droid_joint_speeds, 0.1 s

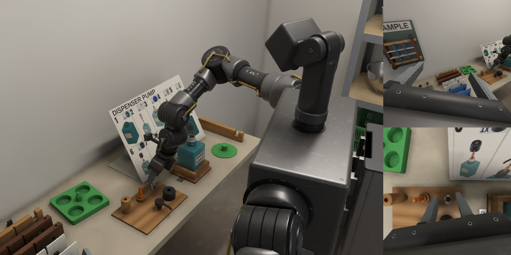R joints 92 35 -122 105 -51 -28 -24, 563 -266 845, 39 -1 -92, -1 -100 0, 42. L joints -12 47 55 139 -59 9 -116, 423 391 1168, 83 -56 -7, -54 -76 -36, 110. Torso joints 755. Camera 14 769 1758, 31 -80 -52, -93 -37 1

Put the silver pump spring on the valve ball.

[-0.09, -0.01, -0.01, -0.06, 0.08, -0.05, -0.07, 0.62, 0.00, 0.00, 0.01, 0.01, 0.00, 0.00, 0.00, 0.00, 0.000]
